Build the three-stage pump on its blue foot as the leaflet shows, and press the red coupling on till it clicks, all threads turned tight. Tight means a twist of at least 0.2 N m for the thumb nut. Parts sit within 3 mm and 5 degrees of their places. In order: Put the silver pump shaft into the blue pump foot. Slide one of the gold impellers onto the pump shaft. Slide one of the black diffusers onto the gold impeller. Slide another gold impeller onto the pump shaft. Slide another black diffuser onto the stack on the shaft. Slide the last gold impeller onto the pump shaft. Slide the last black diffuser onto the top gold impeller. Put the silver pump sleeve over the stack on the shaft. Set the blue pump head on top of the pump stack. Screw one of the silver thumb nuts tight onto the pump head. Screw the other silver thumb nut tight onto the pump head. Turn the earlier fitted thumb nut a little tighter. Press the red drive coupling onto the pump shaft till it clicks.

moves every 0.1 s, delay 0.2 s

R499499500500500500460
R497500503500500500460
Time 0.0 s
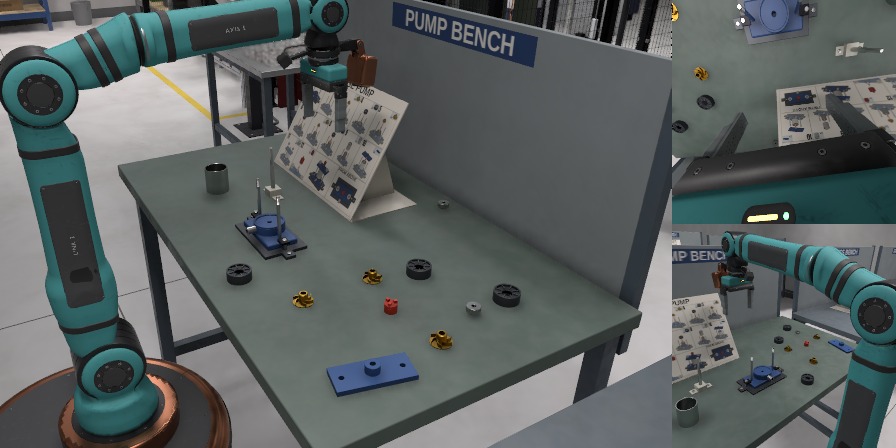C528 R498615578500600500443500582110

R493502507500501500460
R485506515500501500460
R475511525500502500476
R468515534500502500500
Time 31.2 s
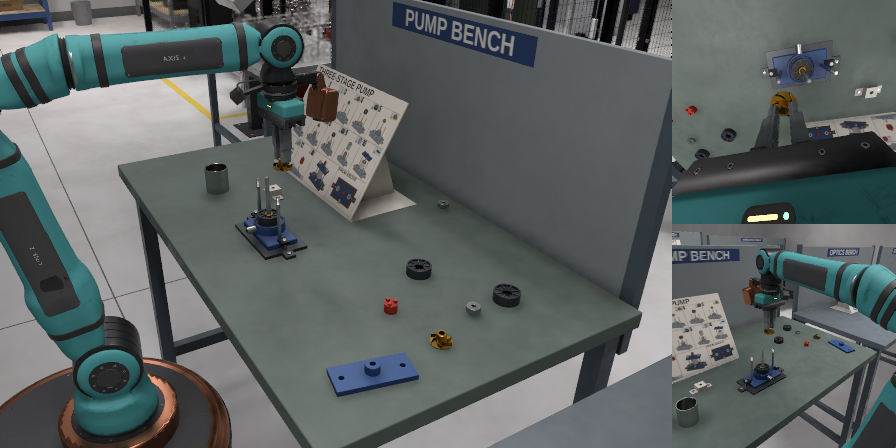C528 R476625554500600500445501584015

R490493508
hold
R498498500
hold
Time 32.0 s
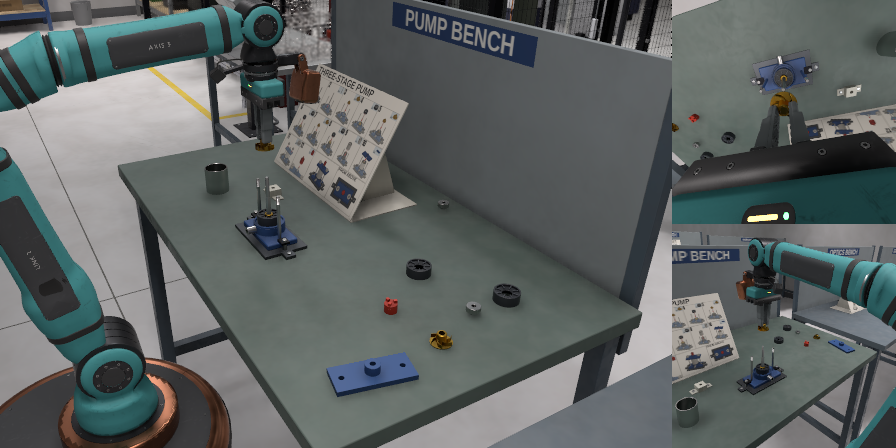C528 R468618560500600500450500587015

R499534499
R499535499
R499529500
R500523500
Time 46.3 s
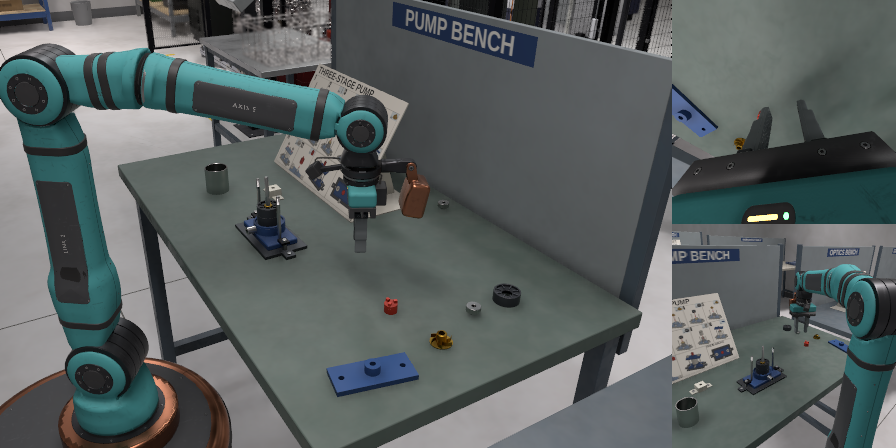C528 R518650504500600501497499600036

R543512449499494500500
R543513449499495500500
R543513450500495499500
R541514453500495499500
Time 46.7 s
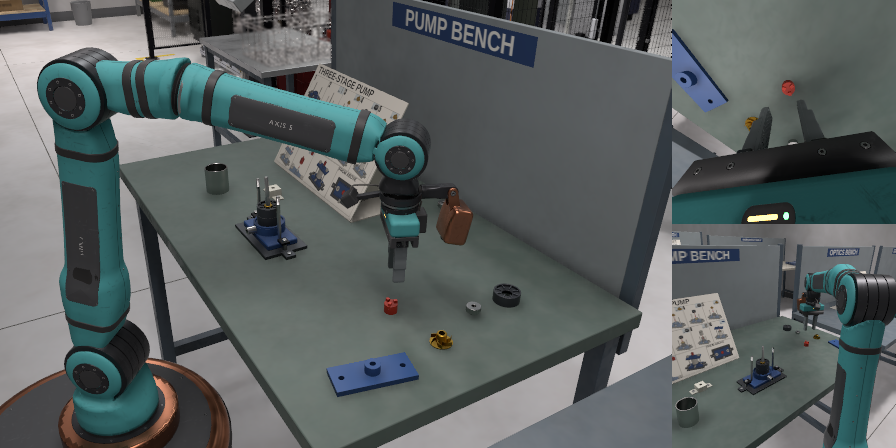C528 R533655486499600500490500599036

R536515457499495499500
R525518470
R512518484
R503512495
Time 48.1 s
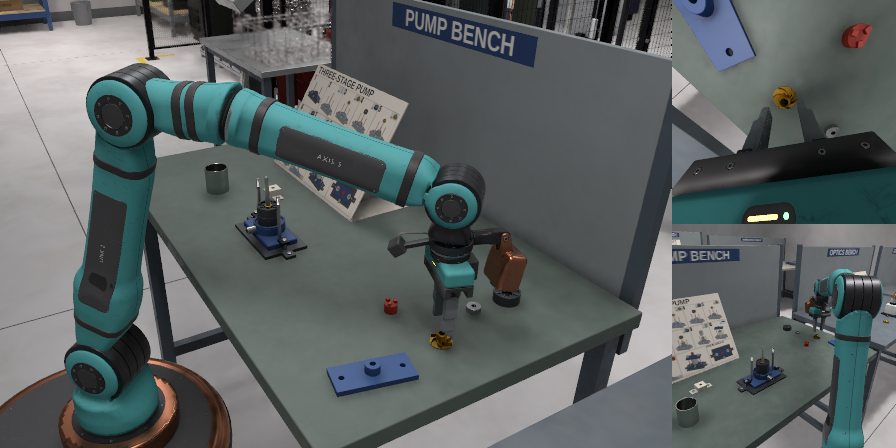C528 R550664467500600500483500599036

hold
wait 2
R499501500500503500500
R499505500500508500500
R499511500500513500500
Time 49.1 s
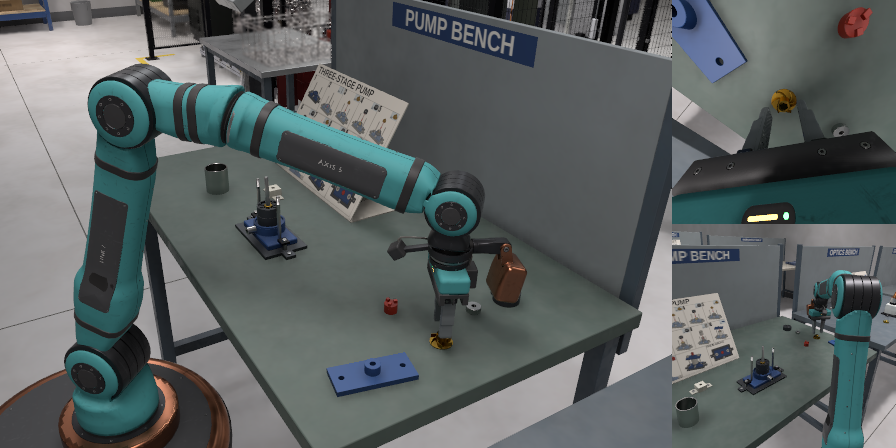C528 R550669467500600500498500600036

hold
R499500500500500499500
R499499500500500499464
hold
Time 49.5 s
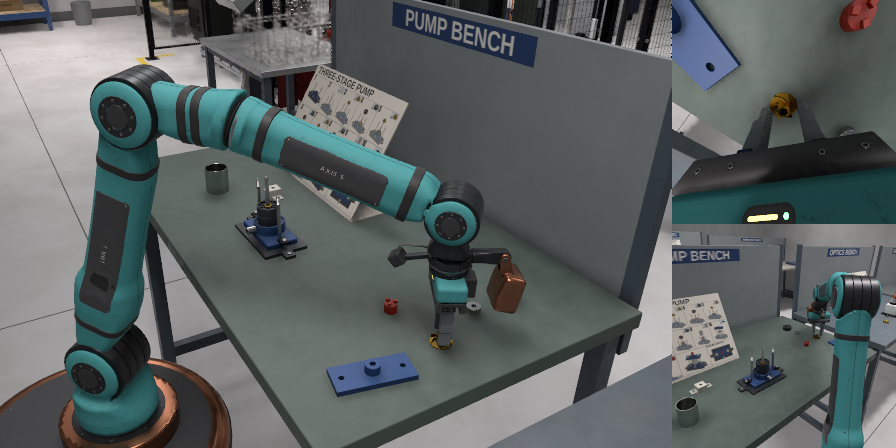C528 R550672467500600500502500600036

hold
hold
hold
hold
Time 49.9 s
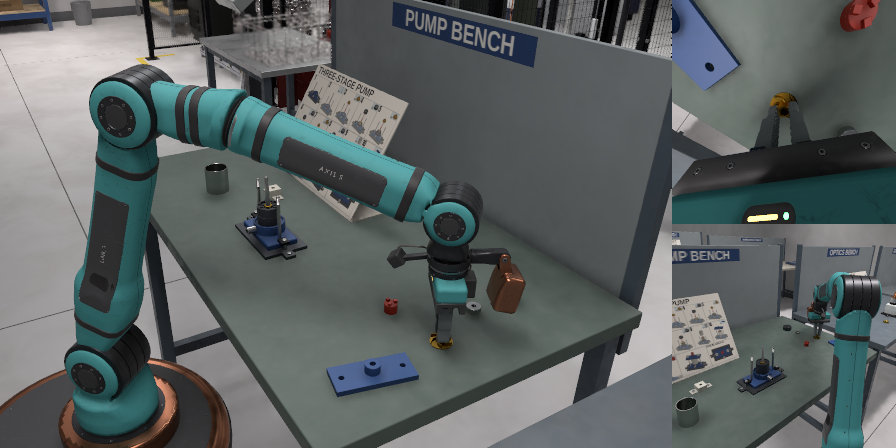C528 R550672467500600500502500600015

R499491500
R497484502
R490473510500499500500
R481468520500497500500
R471467532500495500500
R465472539500493500500
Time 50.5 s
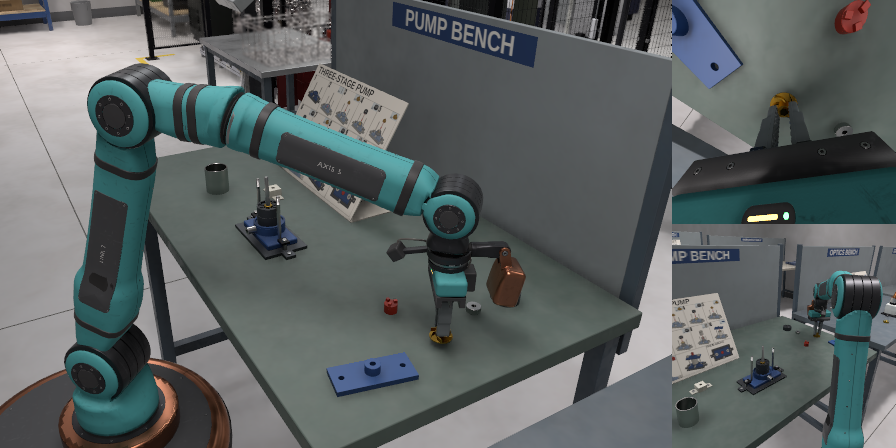C528 R549668468500600500502500600015

R461475544500493500500
R460476544500493500500
R460476545501493500500
R460477544501493500500
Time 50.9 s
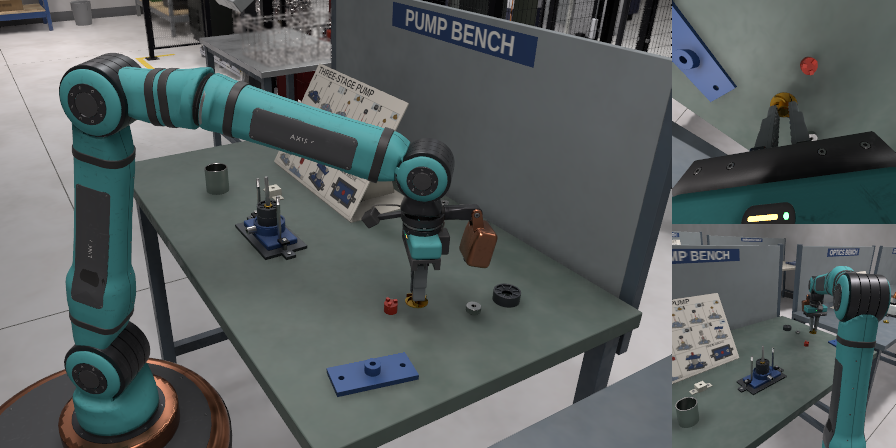C528 R539658481500600500494500600015

R460477544501493500500
R459477545500493501500
R459476545500492501500
R460477545500492500500
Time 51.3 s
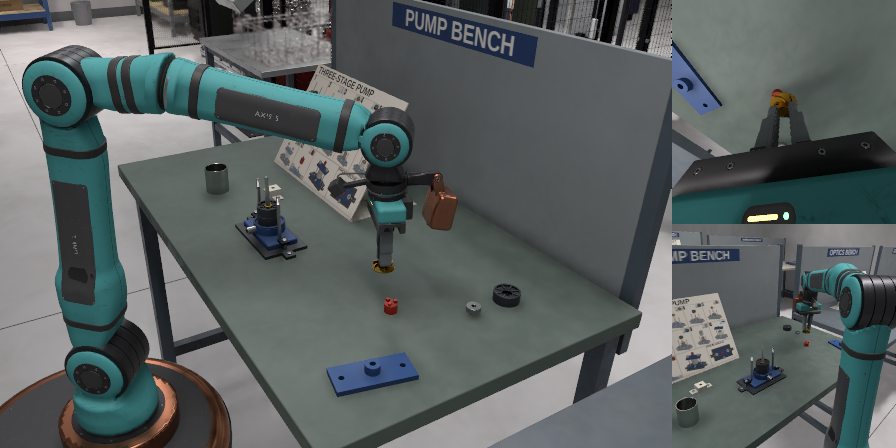C528 R525650496501600500486500599015

R460476545501493500500
R460477545501493500500
R459476545501493501500
R460476545501492500500
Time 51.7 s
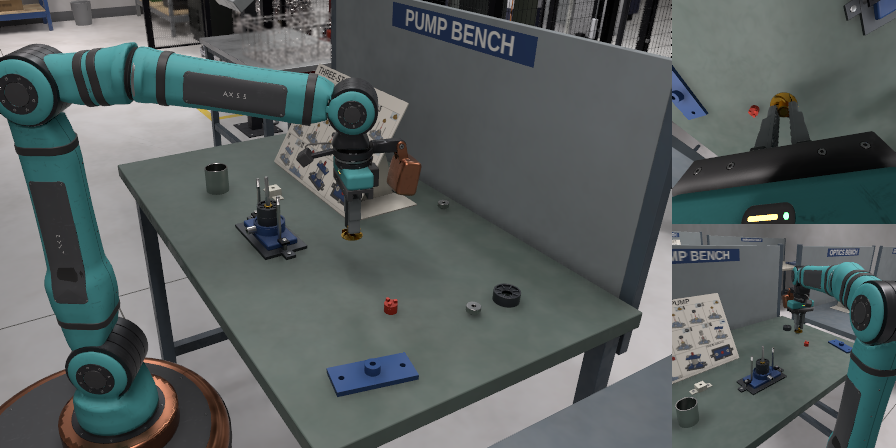C528 R511642512501600499476501597015

R460476545501493500500
R460477545501493500500
R459477545501493501500
R460477545500492501500
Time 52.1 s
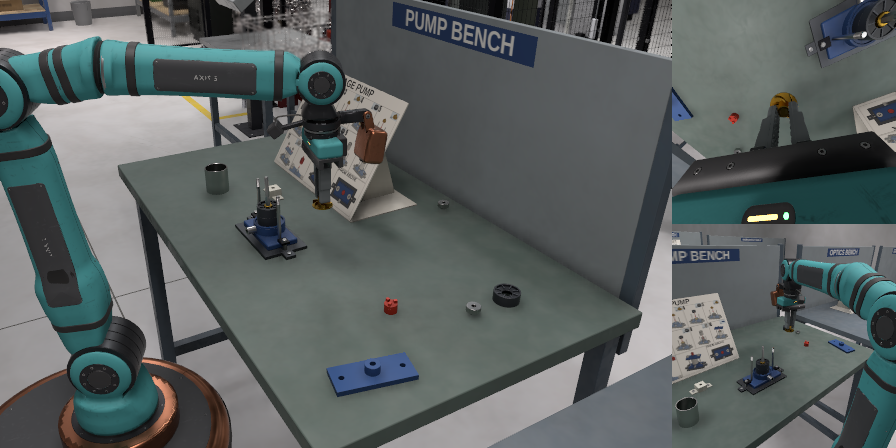C528 R497634528501600500468501595015

R460477544500492501500
R460477544501493500500
R462478542501493500500
R465480539501494500500
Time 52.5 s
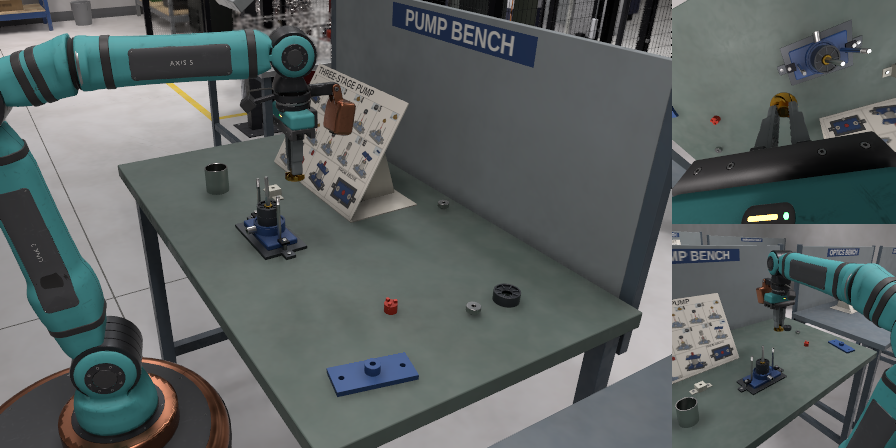C528 R483627544500600499459501591015

R473485531501495501500
R481490521501497501500
R489494511
hold
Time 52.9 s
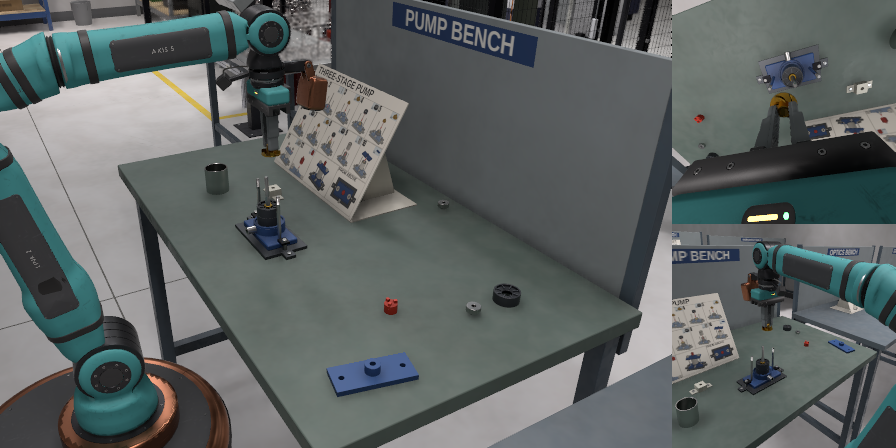C528 R470620557501600499452501588015

hold
hold
hold
hold
hold
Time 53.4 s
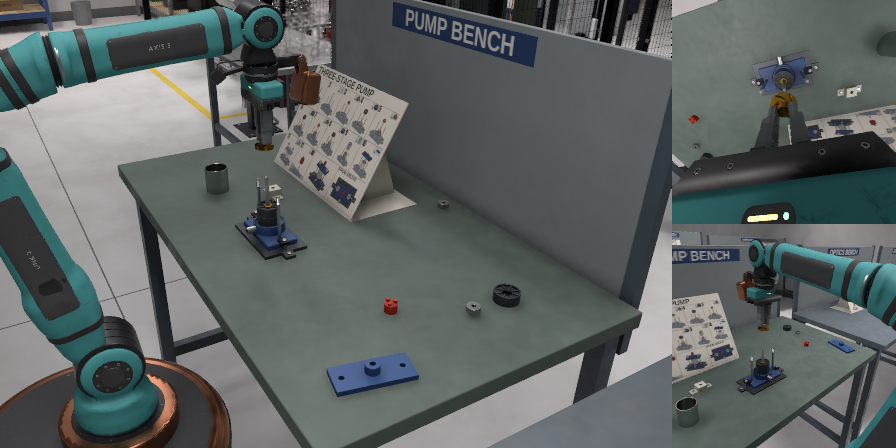C528 R468619560500600500451500587015

R500500499
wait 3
R499505500
R498513500
R498526500
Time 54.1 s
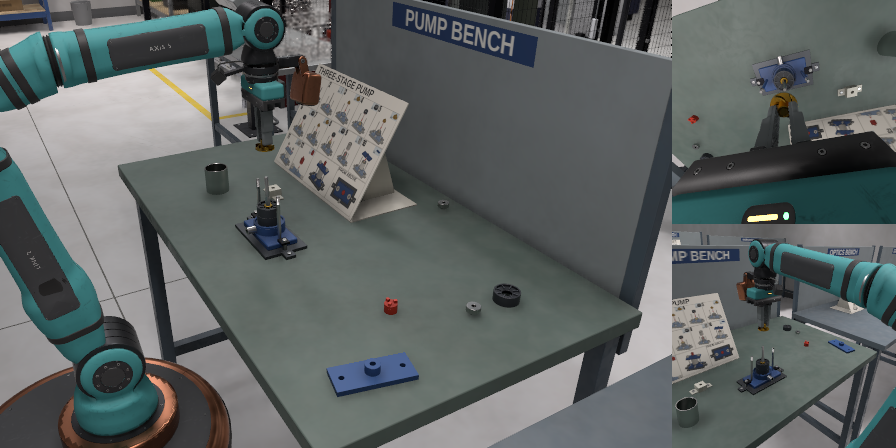C528 R468619560500600500451500587015

R498535500
R499535500
R499529499
R499523499
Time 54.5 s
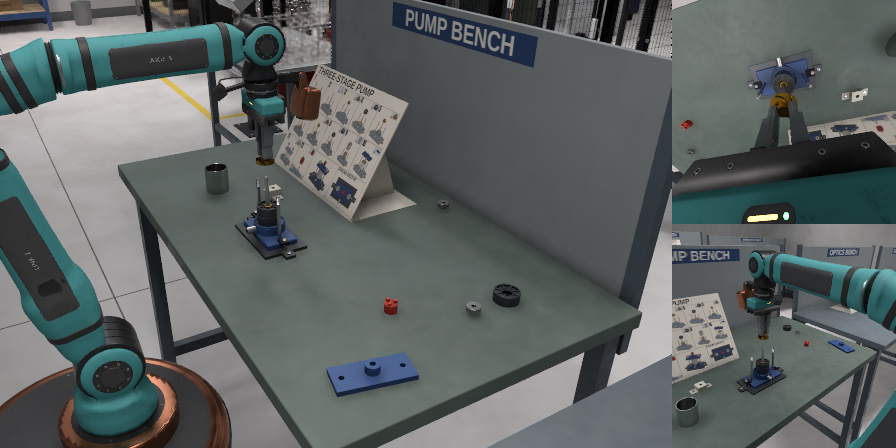C528 R468629560500600500451500587015

R499521499
R500524499
R500528499
R500530499
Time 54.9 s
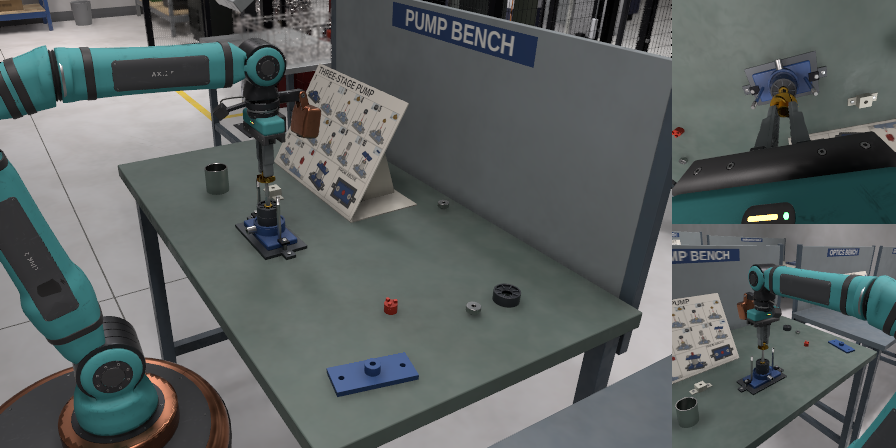C528 R468638560500600500451500587015

R500529499
R499523499
R499516500
R499508500
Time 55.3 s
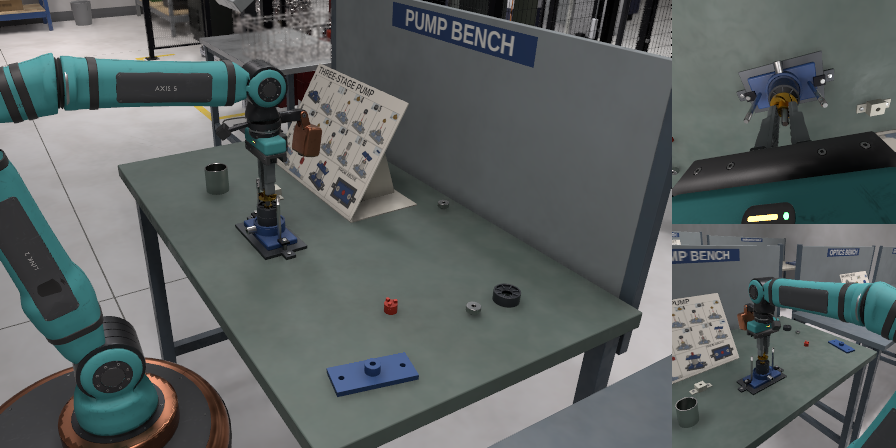C528 R468649560500600500451500587015

hold
hold
R499500499500500500513
hold
hold
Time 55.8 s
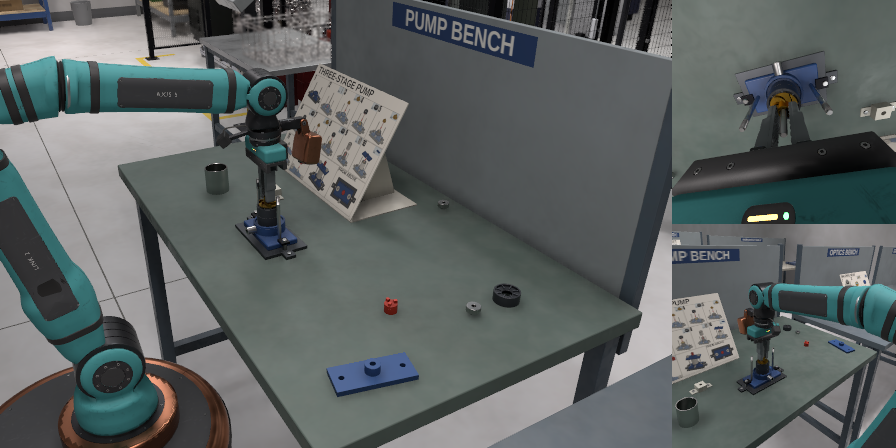C528 R468652560500600500451500587015

hold
R499497500
R500492500
R500483500
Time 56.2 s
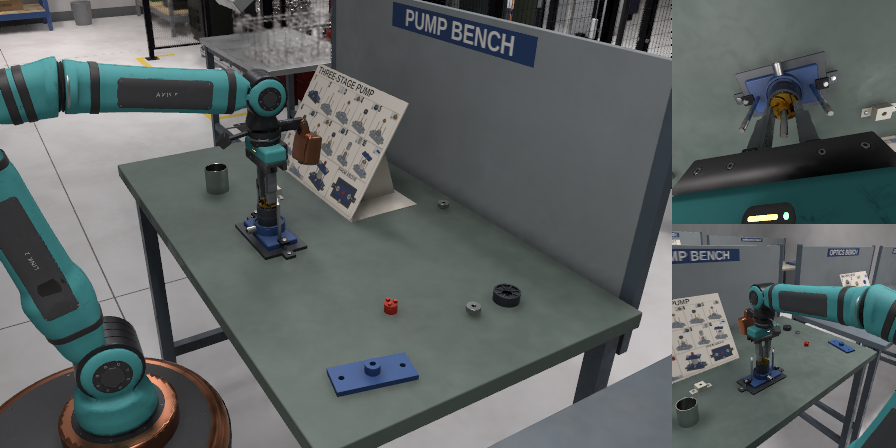C528 R468652560500600500451500587028

R500467499
R502455497500500500540
R515454491500501500540
R530465484500502500534
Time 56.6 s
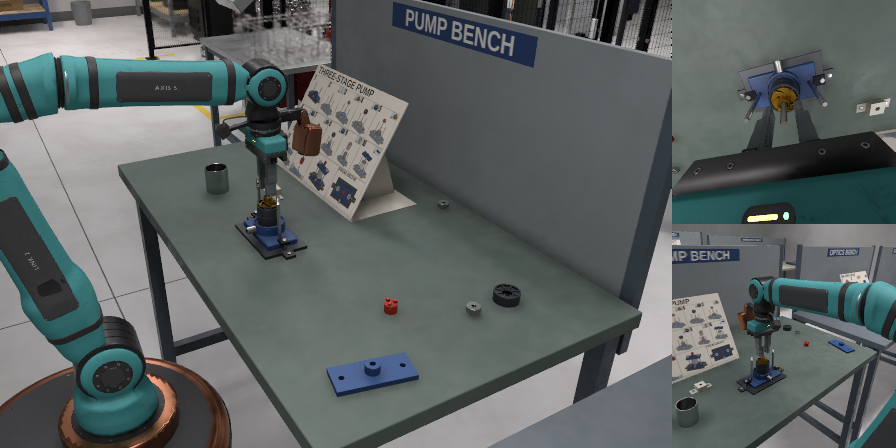C528 R468645560500600500451500587029

R545484476500504500500
R552500472500505500500
R555510470500505500500
R556513470499505500500
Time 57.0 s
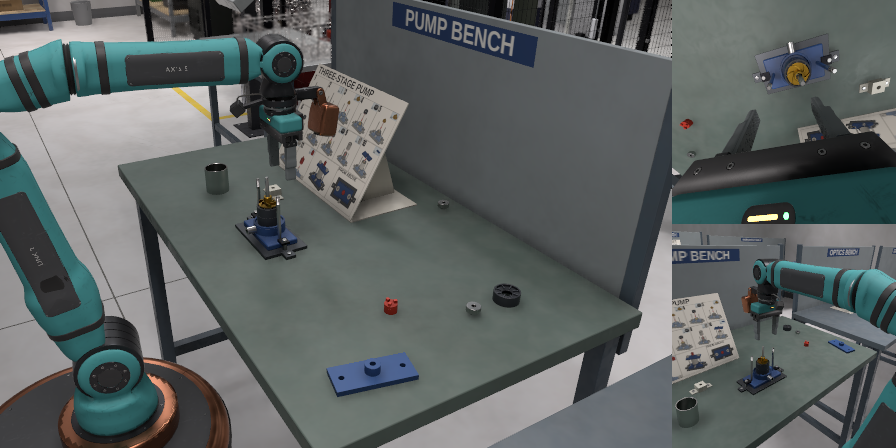C528 R482634553500600501454499589072

R556513469499505499500
R556513469499505499500
R557513469500505499500
R556513469500504500500
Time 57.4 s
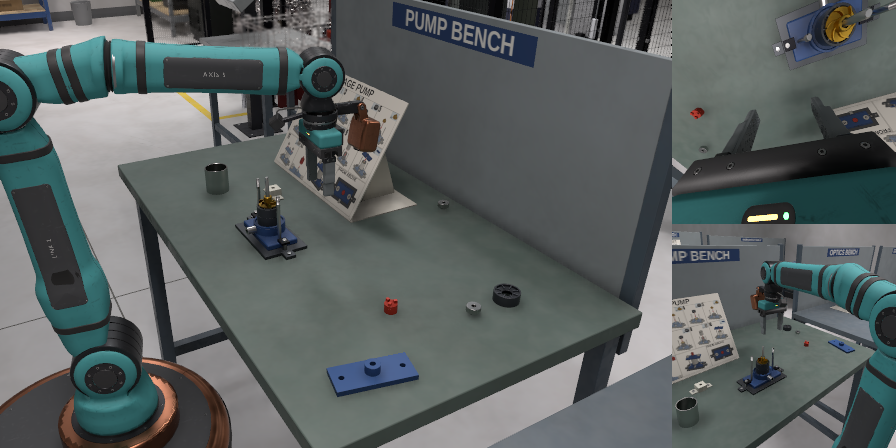C528 R499638544500600500459499591072

R557513470499505499500
R556513470499505499500
R556513470499505499500
R556513470500505500500
